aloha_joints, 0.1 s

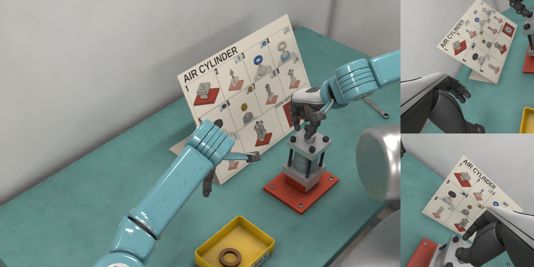R joints 148 28 -102 113 90 -79 85, 514 -74 199, 0 -1 -100, 100 0 0, 8, tips 15 30 124, 15 64 126, 7 42 71. L joints 116 54 -72 120 80 -86 50, 526 189 172, 0 0 -100, -96 28 0, 57, tips 15 -10 124, 21 -83 126, 4 -83 125. Torso joints 149. Base. Camera -159 616 1005, 64 -40 -66, -52 -85 0
[2.030, 0.945, -1.255, 2.101, 1.389, -1.496, 0.872, 0.60, 0.015, -0.010, 0.124, 0.021, -0.083, 0.126, 0.004, -0.083, 0.125, 2.580, 0.489, -1.786, 1.976, 1.562, -1.385, 1.479, 0.09, 0.015, 0.030, 0.124, 0.015, 0.064, 0.126, 0.007, 0.042, 0.071, 0.149, 0.000, 0.000, 0.000]

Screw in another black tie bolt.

[2.032, 0.944, -1.254, 2.099, 1.390, -1.498, 0.871, 0.61, 0.015, -0.010, 0.124, 0.021, -0.083, 0.126, 0.004, -0.083, 0.125, 2.483, 0.665, -1.696, 2.019, 1.633, -1.181, 0.914, 0.09, 0.014, 0.030, 0.124, 0.015, 0.064, 0.126, 0.007, 0.043, 0.073, 0.148, 0.000, 0.000, 0.000]
